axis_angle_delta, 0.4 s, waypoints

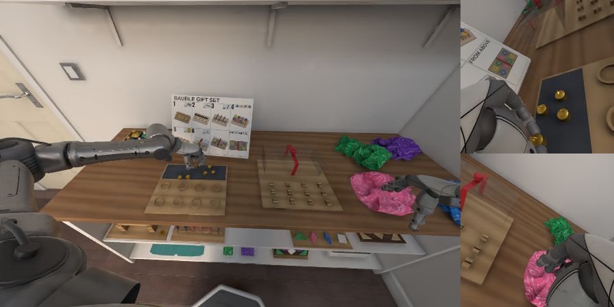R 478 -401 958, 0 0 -100, 100 0 0, 104, tips 9 -10 133, 25 112 135, 6 113 135, -11 113 131. L 584 299 833, 1 0 -100, -67 74 -1, 4, tips 17 -37 121, 19 -66 123, 7 -47 76, -11 -44 68. Base. Head 14 42. Camera 136 20 1371, 72 18 -67, 24 -97 0

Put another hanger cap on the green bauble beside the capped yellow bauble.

right position: 0.0 0.0 0.0; thumb: 0.0 0.0 0.0; index: 0.0 0.0 0.0; ring: 0.0 0.0 0.0
left position: 2.9 8.1 2.6; rotation: 0.00 0.01 1.00 16.2; gripper: 0.1; thumb: 0.0 -0.7 -0.1; index: 0.1 0.7 -0.2; middle: 0.0 0.0 -0.5; ring: 0.0 -0.1 -0.5
base: 0.0 0.0 0.0
